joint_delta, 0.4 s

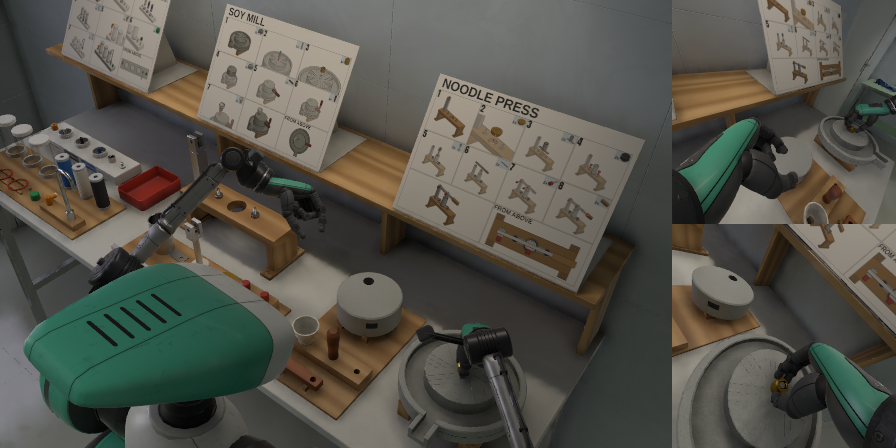R joints 85 61 -71 109 72 -61 25, 562 -179 124, 1 5 -100, 91 42 3, 18, tips 16 29 125, 25 62 126, 6 63 125, -10 43 56, -22 42 51. L joints 69 50 -29 82 104 -80 15, 575 219 248, -26 -67 -70, -93 37 0, 18, tips 15 -24 124, 15 -69 126, 7 -43 74, -10 -41 66, -21 -39 60. Torso joints 198. Base. Camera -216 -482 1120, 61 48 -63, 63 -78 0

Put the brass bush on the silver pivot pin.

R520487520496517473522509t500494500i500507500m500507500r500499502l500499502 L491441475435472527448499t500500500i500500500m500500500r500500500l500500500 B500500500
